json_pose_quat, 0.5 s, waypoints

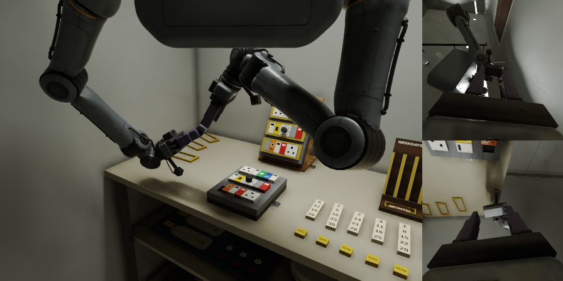R 246 75 264, 13 48 -87, -97 26 -1, 60. L 256 116 218, -21 -82 53, 97 -25 0, 35. Base. Camera -560 -12 500, 93 10 -35, 10 -99 -1
{"right": {"position": [0.246, 0.075, 0.264], "rotation": [0.205, -0.590, 0.766, 0.153], "gripper": 0.060}, "left": {"position": [0.256, 0.116, 0.218], "rotation": [0.537, 0.383, 0.296, -0.690], "gripper": 0.035}, "base": [0.000, 0.000, 0.000]}

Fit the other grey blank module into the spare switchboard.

{"right": {"position": [0.247, 0.085, 0.244], "rotation": [0.204, -0.593, 0.764, 0.155]}, "left": {"gripper": 0.001}}
